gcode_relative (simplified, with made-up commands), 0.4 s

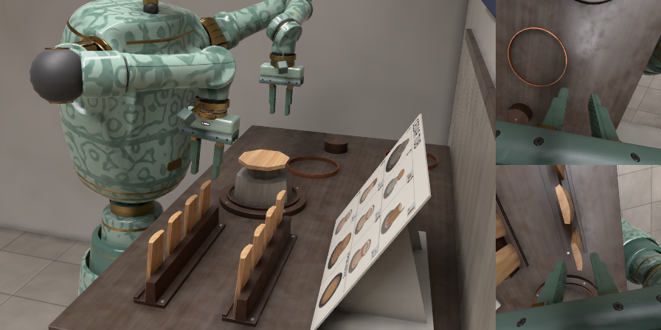R 410 -220 147, -10 -3 -99, -96 -25 10, 34. L 338 232 157, -1 -1 -100, -97 -26 1, 30. Base. Camera 1049 -1120 586, -48 80 -36, 85 52 2

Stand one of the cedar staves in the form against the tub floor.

T1 G91 G1 X-0.4 Y1.7 Z-9.9
T2 G91 G1 X0.0 Y-0.1 Z0.0 A0.2 B0.0 C0.0 S30.0
